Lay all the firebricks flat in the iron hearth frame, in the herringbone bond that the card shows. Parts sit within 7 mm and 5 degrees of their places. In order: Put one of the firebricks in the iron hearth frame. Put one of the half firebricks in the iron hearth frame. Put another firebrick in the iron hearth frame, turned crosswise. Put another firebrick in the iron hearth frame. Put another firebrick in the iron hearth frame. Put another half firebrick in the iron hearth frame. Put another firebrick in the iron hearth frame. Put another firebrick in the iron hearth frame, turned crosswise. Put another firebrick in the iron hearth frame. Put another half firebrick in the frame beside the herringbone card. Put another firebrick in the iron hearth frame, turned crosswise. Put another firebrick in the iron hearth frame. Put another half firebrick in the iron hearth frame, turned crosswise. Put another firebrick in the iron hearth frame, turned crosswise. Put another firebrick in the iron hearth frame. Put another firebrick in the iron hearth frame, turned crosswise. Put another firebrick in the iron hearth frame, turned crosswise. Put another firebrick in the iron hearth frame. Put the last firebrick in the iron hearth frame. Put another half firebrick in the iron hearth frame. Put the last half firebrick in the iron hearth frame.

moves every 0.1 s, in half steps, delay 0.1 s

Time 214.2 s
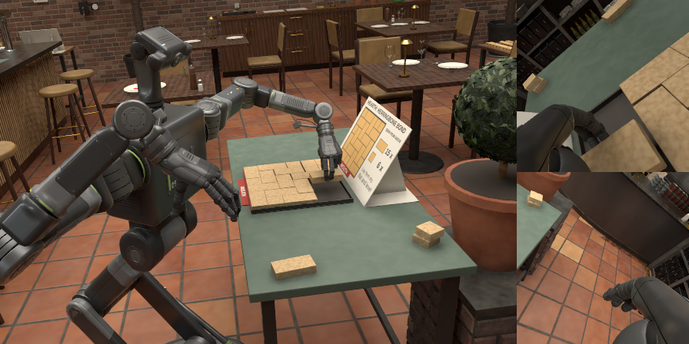C524 R464603453500600500600500492096t515488623i521606624m504606625r487607622l472604602e383597420 L549675645500600500489500599051t515487624i524421625m506421625r490457556l478459551e478603678

hold
hold
hold
L501510496
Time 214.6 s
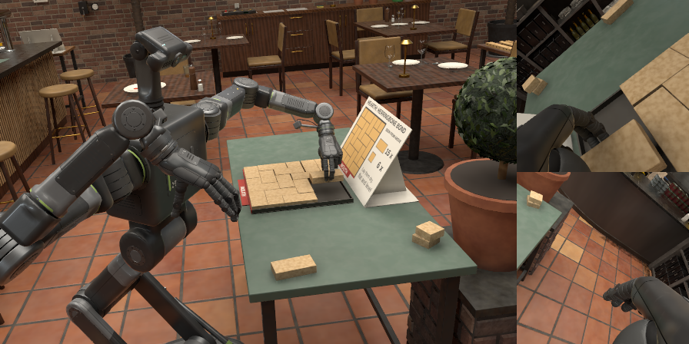C524 R464603453500600500600500492096t515488623i521606624m504606625r487607622l472604602e383597420 L549675645500600500490500599051t515487624i524421625m506421625r490457556l478459551e478603678

L501524496
L498532496501500499500
L499528499
L497520497
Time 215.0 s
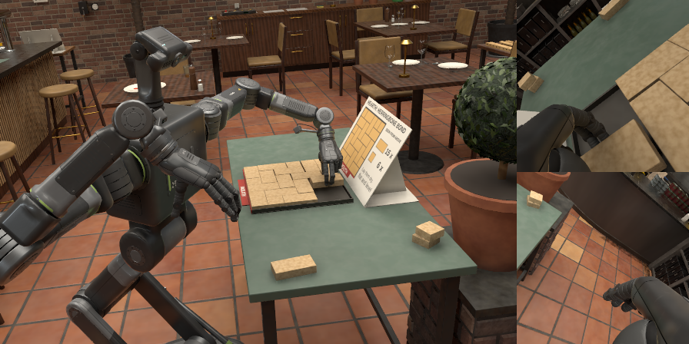C524 R464603453500600500600500492096t515488623i521606624m504606625r487607622l472604602e383597420 L549680644500600500490500599051t515487624i524421625m506421625r490457556l478459551e479604677

L499512499
L500506497
L500502497
hold
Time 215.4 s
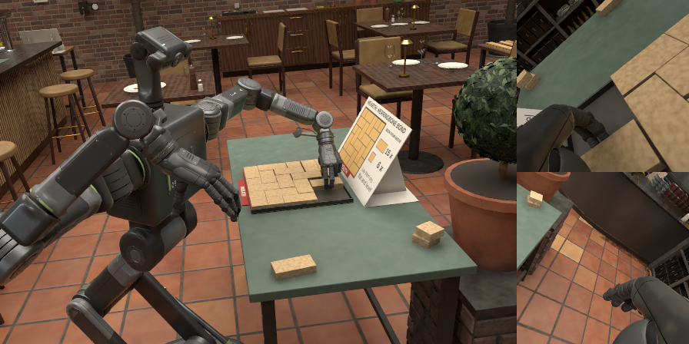C524 R464603453500600500600500492096t515488623i521606624m504606625r487607622l472604602e383597420 L549684644500600500490500599051t515487624i524421625m506421625r490457556l478459551e480604677

hold
L501500499t501476496i499513499m500511498
L501500499500498500500t500492499i500504499m500504499
Lt500501500i500499500m500499500
L500498497501500501500t500501500i500499500m500499500
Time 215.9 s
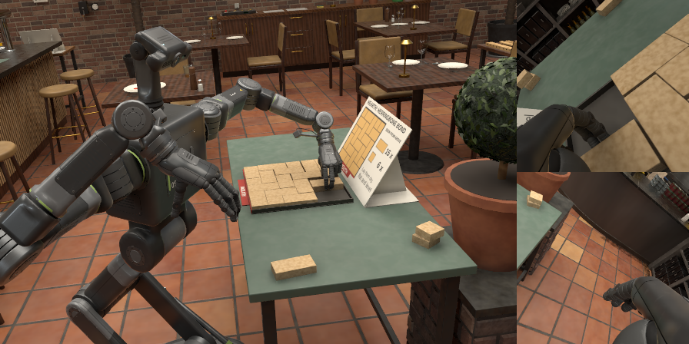C524 R464603453500600500600500492096t515488623i521606624m504606625r487607622l472604602e383597420 L549684644500600500489500599053t515489624i524420625m507420625r490457556l478459551e480604677

L501494496511500502500t500501500i500498500m500498500
L501488493523500502500t500502500i500498500m500498500
L501484493530500503500t500505500i500495500m500495500r500501501l500501501
L500484494530500503500r500500503l500501504
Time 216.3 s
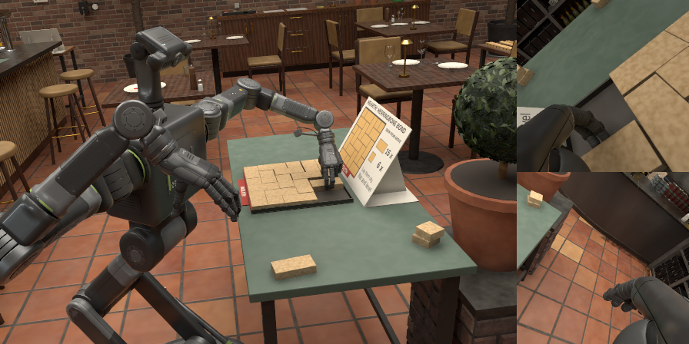C524 R464603453500600500600500492096t515488623i521606624m504606625r487607622l472604602e383597420 L548682644499599513489487599060t515492624i524417625m507417625r490457556l478459551e480604677

L499490504520500502500t500502500r500501504l500501503
L499496516t500499500r500503504l501501506
L499498524503500500500r500502505l501501504
L497500527r500500504l501501504
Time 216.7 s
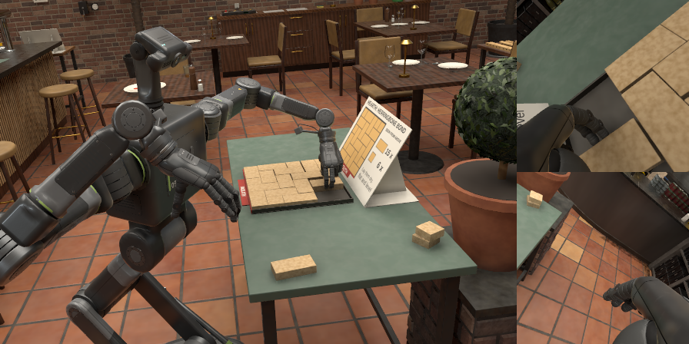C524 R464603453500600500600500492096t515488623i521606624m504606625r487607622l472604602e383597420 L548681647498598521489479597065t515493624i524414625m507414625r490460562l479461557e480603677

L498500523r500499503
L498500517r500500502
Lm499501500
Lr500501501
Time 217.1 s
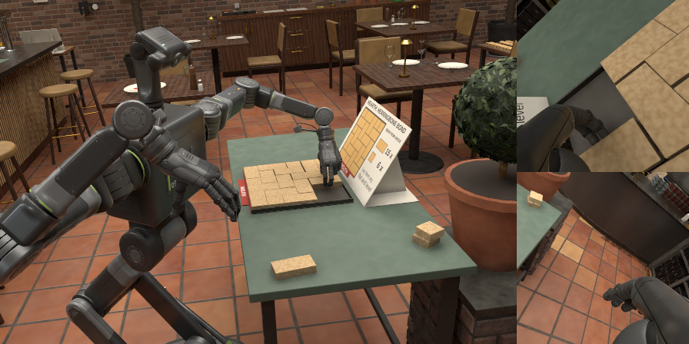C524 R464603453500600500600500492096t515488623i521606624m504606625r487607622l472604602e383597420 L548681650498598522489478597064t515493624i524414625m506414625r490459565l479461559e479603677

Lr500500501
Lr500500501
hold
Li499501500
L500498500
Li500502500m501501501
hold
Lm501502500
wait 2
L501490496t500505500i500495500m500495500
L501480490i500494500m499494500
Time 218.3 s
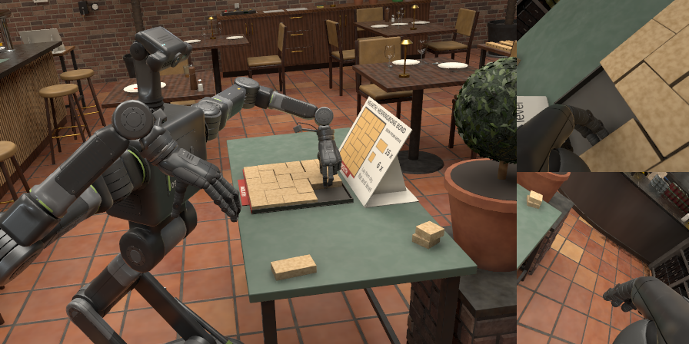C524 R464603453500600500600500492096t515488623i521606624m504606625r487607622l472604602e383597420 L548681650498598522489478597065t515494625i524413625m507413626r490460566l479461559e479603677

L495462473497500500500
L487452452494498500500
L477450419490498499500
L468458391487498499500
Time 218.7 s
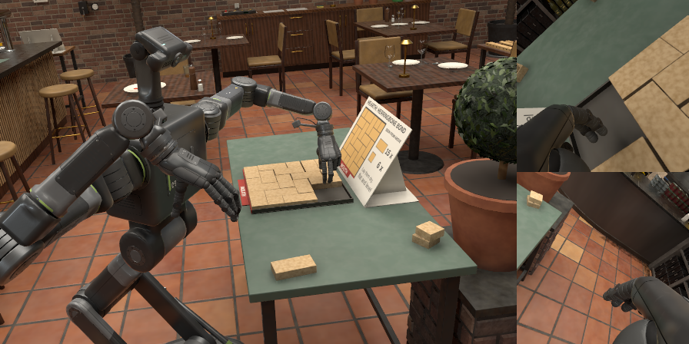C524 R464603453500600500600500492096t515488623i521606624m504606625r487607622l472604602e383597420 L546673642498598518488482598074t515498625i524408625m506408626r490460566l479461559e476602678

L463468372484496499500
L464478368483496498500
L463486367483496498500
L462490365483496498500
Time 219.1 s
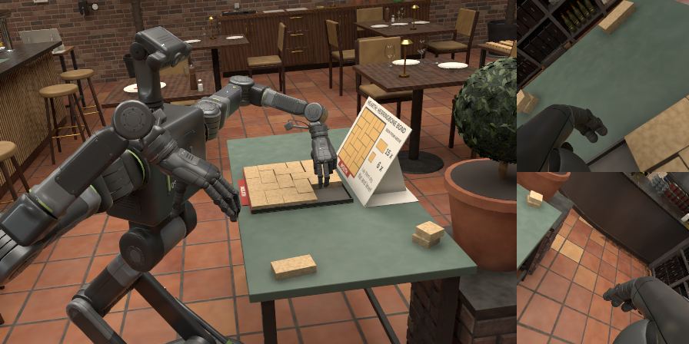C524 R464603453500600500600500492096t515488623i521606624m504606625r487607622l472604602e383597420 L538668616499600508486492599074t515498625i524408625m506408626r490460566l479461559e476601678

L462492365486496498500
L460496364490496499500
L461498363493496499500
L461500363
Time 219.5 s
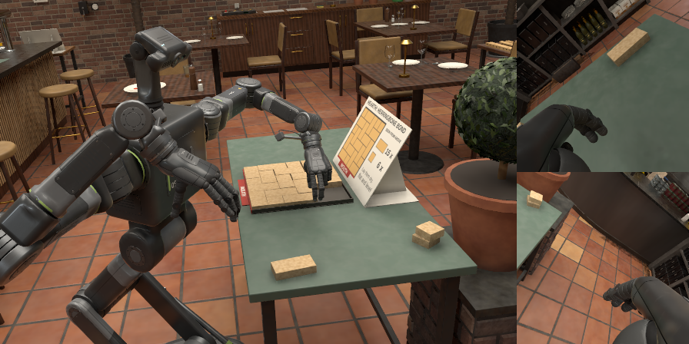C524 R464603453500600500600500492096t515488623i521606624m504606625r487607622l472604602e383597420 L530667589500600501483499599074t515498625i524408625m506408626r490460566l479461559e485604675

L461504363497496500500e592526446
L463506364499496501500
L464506365500494500500
L460512364
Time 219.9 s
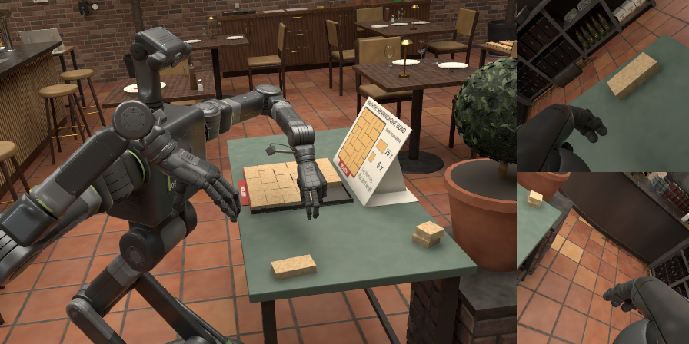C524 R464603453500600500600500492096t515488623i521606624m504606625r487607622l472604602e383597420 L523668565500600500481500598074t515498625i524408625m506408626r490460566l479461559e499608666

L462514365500496500500
L462518365499496499500
L463524370499494499500
L463530378e552542368
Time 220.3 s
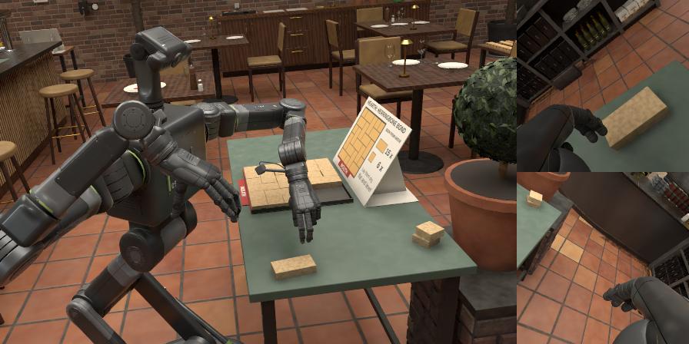C524 R464603453500600500600500492096t515488623i521606624m504606625r487607622l472604602e383597420 L515671538500600501479500598074t515498625i524408625m506408626r490460566l479461559e518616643

L473534406499496501500
L484536438
L493526472
L497510494
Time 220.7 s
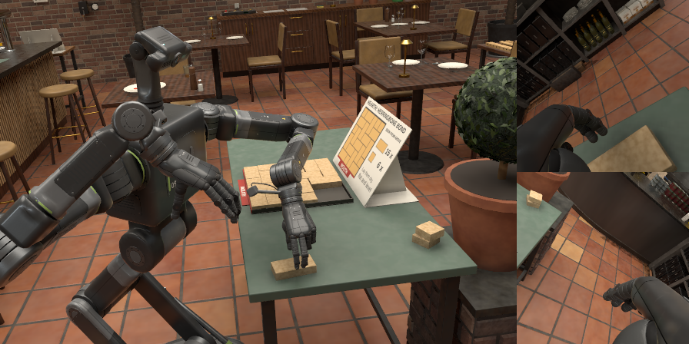C524 R464603452500600500600500492096t515488623i521606624m504606625r487607622l472604602e383597420 L510679520500600501476499597074t515498625i524408625m506408626r490460566l479461559e526625620

L500500503
hold
hold
hold
hold
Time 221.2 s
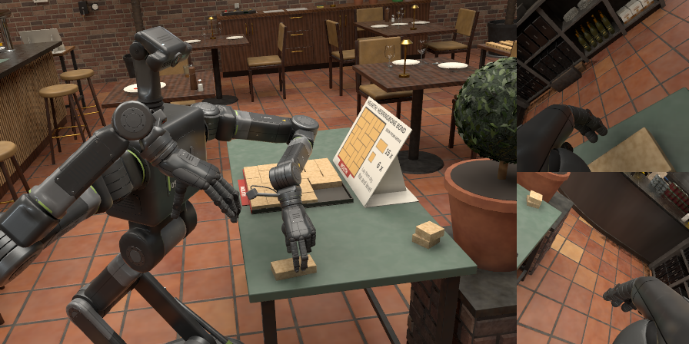C524 R464603452500600500600500492096t515488623i521606624m504606625r487607622l472604602e383597420 L510679520500600500476500597074t515498625i524408625m506408626r490460566l479461559e526625620

L500498506
hold
hold
hold
L496520504t500498500i500503500m500503500
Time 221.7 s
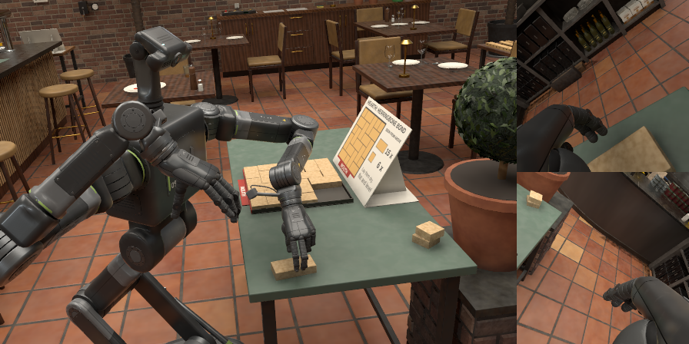C524 R464603453500600500600500492096t515488623i521606624m504606625r487607622l472604602e383597420 L510679520500600500476500597074t515498625i524408625m506408626r490460566l479461559e526625620

L495538506499502499500t500492500i500509500m500508500
L495538506t500489500i500512500m500512500
L499518504t500489500i500512500m500512500
L500506503t500490500i500510500m500511500
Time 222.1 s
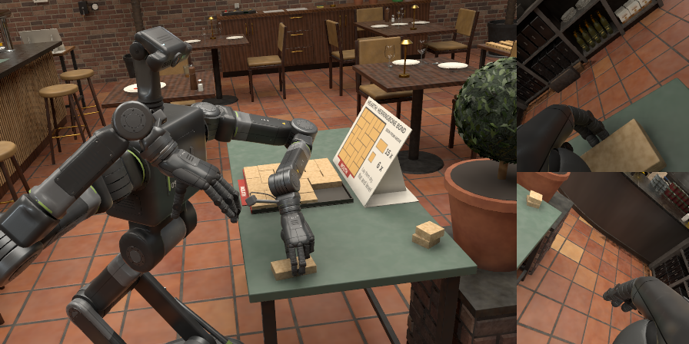C524 R464603453500600500600500492096t515488623i521606624m504606625r487607622l472604602e383597420 L509685521500600499477501597054t515488625i524419625m506419626r490460566l479461559e524629621

Lt501497500i500502500m500502499
L500502503t501485498i499506499m500506498r500500498l500500498
Lt502473495i499511498m500511496r500500497
Lt502470494i499514498m500514497r500500497l501500497
Lt503469493i499517497m500516496r500500497
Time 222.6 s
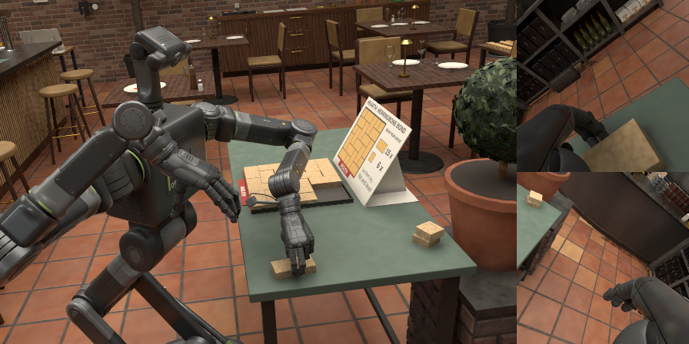C524 R464603453500600500600500492096t515488623i521606624m504606625r487607622l472604602e383597420 L509685521501600499477501597052t515487624i524420625m506420625r490460564l479461558e524629621

L500496500r500500497l501499497
L503484508500496500500r500500497
L506464520500492500500r500500497l500500498
L516446548500482500500r500499497l500500498
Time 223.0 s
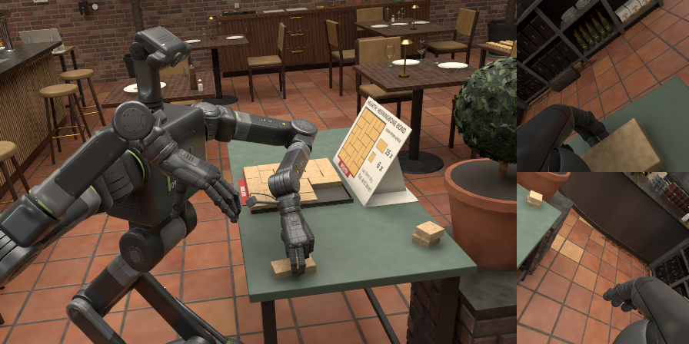C524 R464603452500600500600500492096t515488623i521606624m504606625r487607622l472604602e383597420 L509684522500600500476500597051t515486624i524421625m506420625r490460560l479460554e524628623

L527438580500470500500e486458577
L538446609500460500500e468456604
L544454623500454500500r499499498l500499499e452458616
L544468626500452500500e439462615
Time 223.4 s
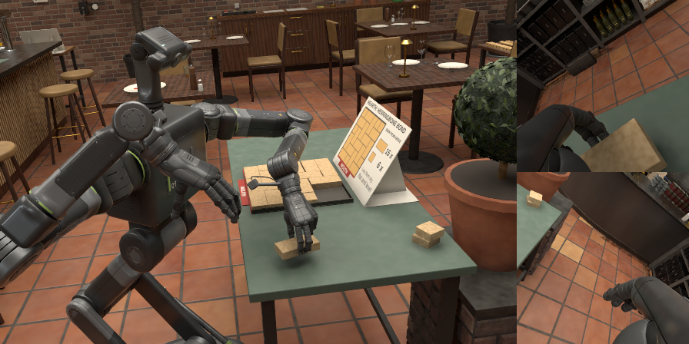C524 R464603453500600500600500492096t515488623i521606624m504606625r487607622l472604602e383597420 L515673538500600500455500589051t515486625i524421625m507421625r490459558l479460553e519620641

L544474626500450500500e430460607
L544480629500450500500r500499499l500499499
L545482630500450500500
L544488629501450501500
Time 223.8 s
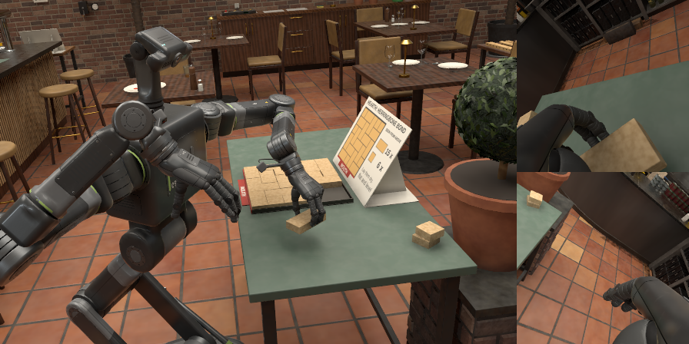C524 R464603453500600500600500492096t515488623i521606624m504606625r487607622l472604602e383597420 L523669560501600499431501572051t515486625i524421625m507421625r490458556l478459552e507614657

L545492627501450501500
L547494626500450500500
L547498629500450500500
L545500627500452500500
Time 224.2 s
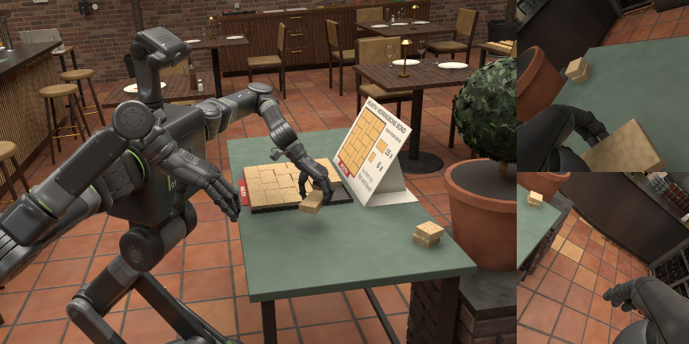C524 R464603453500600500600500492096t515488623i521606624m504606625r487607622l472604602e383597420 L533668589501600499409501541051t515486625i524421625m507421625r490458556l478458551e485604675

L545504627501452501500
L547510623503452500500e447484519
L544516620501452499500
L537524603500458500500
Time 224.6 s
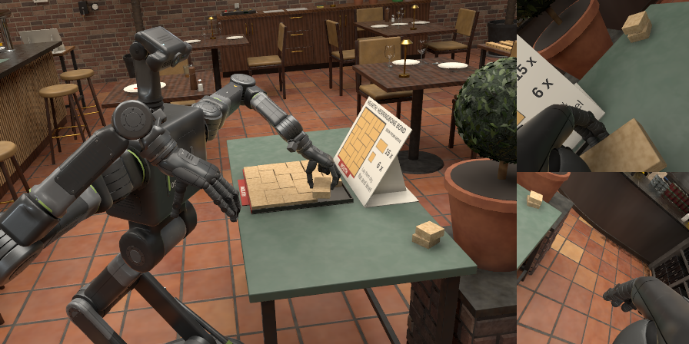C524 R464603453500600500600500492096t515488623i521606624m504606625r487607622l472604602e383597420 L541669611500600499401500513051t515486625i524421625m507421625r490458556l478458551e475600679

L528528575500470500500
L517526540501484501500
L508514515503492500500
hold
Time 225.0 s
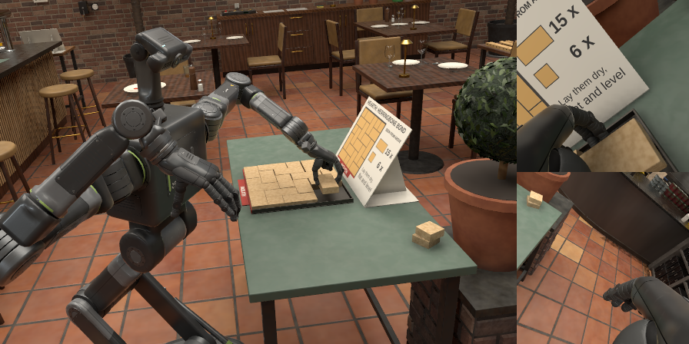C524 R464603453500600500600500492096t515488623i521606624m504606625r487607622l472604602e383597420 L548675628500600499401500490051t515486625i524421625m507421625r490458556l478458551e472599680

L500496497
hold
L500498497
L501512496
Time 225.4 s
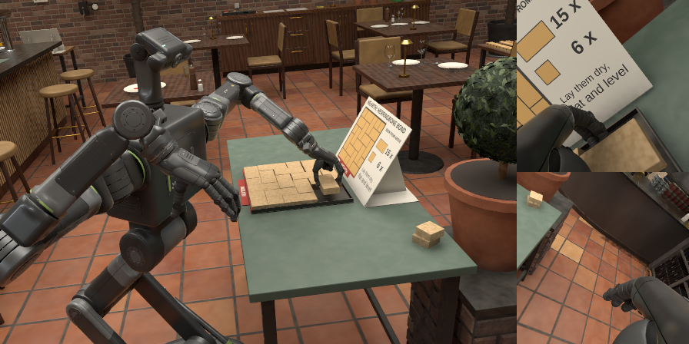C524 R464603453500600500600500492096t515488623i521606624m504606625r487607622l472604602e383597420 L548675628501600500401501489051t515486625i524421625m507421625r490458556l478458551e472599679

L503528494500502500500
L503534497
L503530500
L501522501
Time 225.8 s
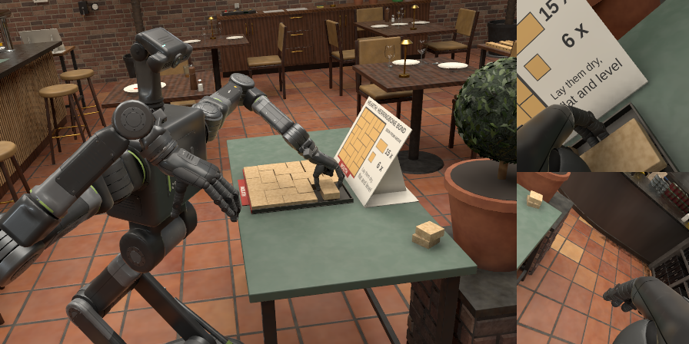C524 R464603453500600500600500492096t515488623i521606624m504606625r487607622l472604602e383597420 L548681628500600500401500490051t515486625i524421625m507421625r490458556l478458551e475600679

L500514500
L501506499
L501502499
L501500499
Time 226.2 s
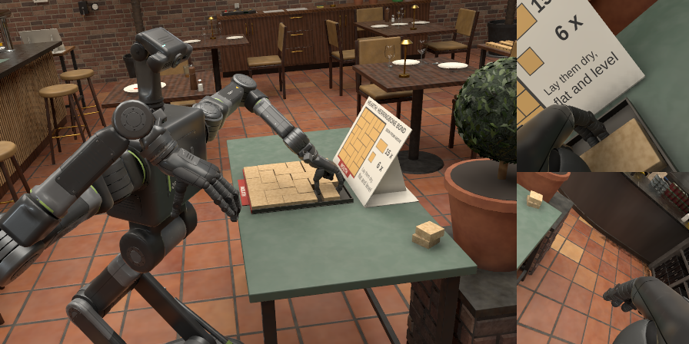C524 R464603453500600500600500492096t515488623i521606624m504606625r487607622l472604602e383597420 L548684628501600500401501490051t515487625i524421625m507421625r490458556l478458551e476601678

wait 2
L499502499t501484498i499508499m500508499
Lt500501500i500501500m500501500
Li500499500m500499500
L501500499500500503500t500501500i500499500m500499500
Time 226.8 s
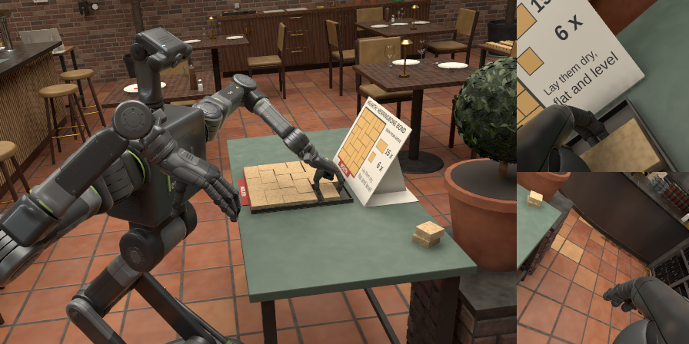C524 R464603453500600500600500492096t515488623i521606624m504606625r487607622l472604602e383597420 L548684628501600500401501490054t515488625i524420625m507420625r490458556l478458551e476601678

L503494500499500513500t500501500i500498500m500498500
L506486500497500524500t500502500i500498500m500498500
L507482498495500531500t500506500i500494500m500494500r500500503l500501503
L506484497497500530500t500504500i499496500m500496500r500501504
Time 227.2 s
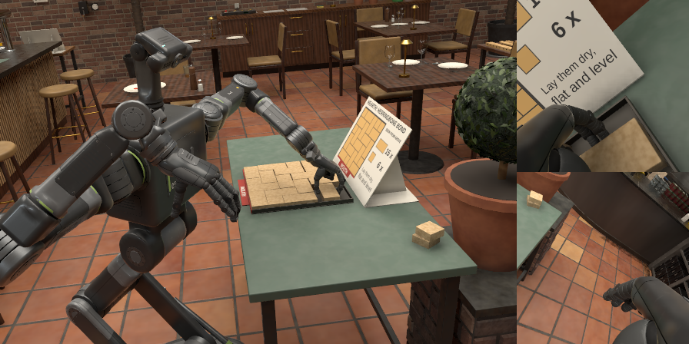C524 R464603453500600500600500492096t515488623i521606624m504606625r487607622l472604602e383597420 L548683628490599499401490490058t515490625i524417625m507417625r490458556l478458551e478601678

L496490496498500520500t500502500i499498500m500498500r500503504l501502506
L484494496r500501505
L476496497t500499500l500500503
L473498497r500500504l500500502
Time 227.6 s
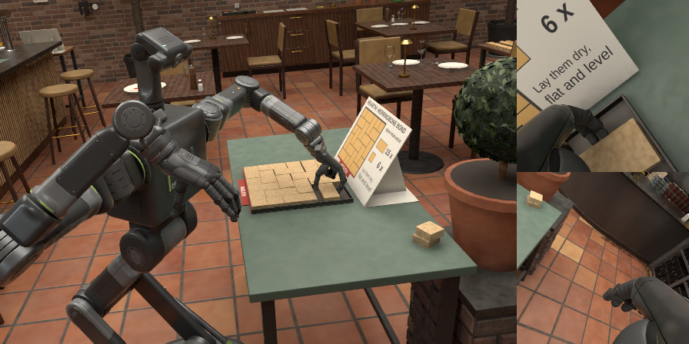C524 R464603453500600500600500492096t515488623i521606624m504606625r487607622l472604602e383597420 L546681627479598497403479490065t515493625i524413625m507413625r490460562l479461557e478601678

L476500497i500501500m499501500r500500502l500500502
L483500498r500500502
Lm500502500
Lm500502500r500500501
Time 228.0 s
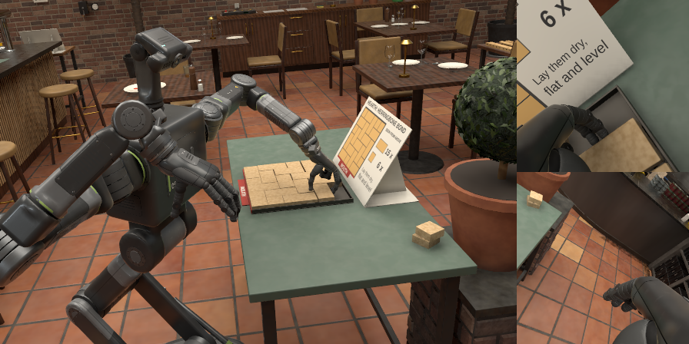C524 R464603453500600500600500492096t515488623i521606624m504606625r487607622l472604602e383597420 L542681627479598497403479490064t515493625i524413625m506413625r490460565l478461559e476600678

Li500502501
hold
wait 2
L503490500t500504500i500497500m500497500
L508478497t500505500i500495500m500495500
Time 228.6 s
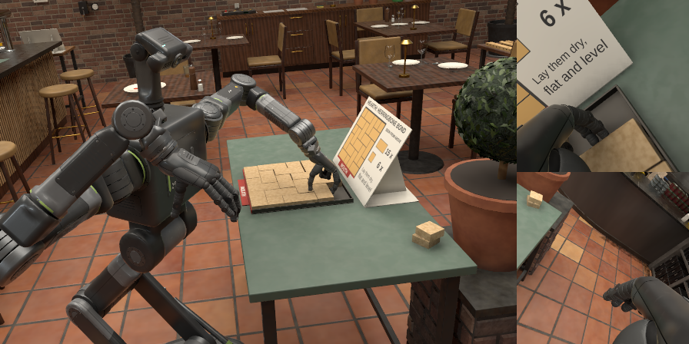C524 R464603453500600500600500492096t515488623i521606624m504606625r487607622l472604602e383597420 L542681627479598497403479490065t515493625i524414626m506414626r490460566l478461559e476600678

L515460481500498497500i500495499m500494499
L521448460501496493500m500497500
L539444427502492489500
L555450401504488484500
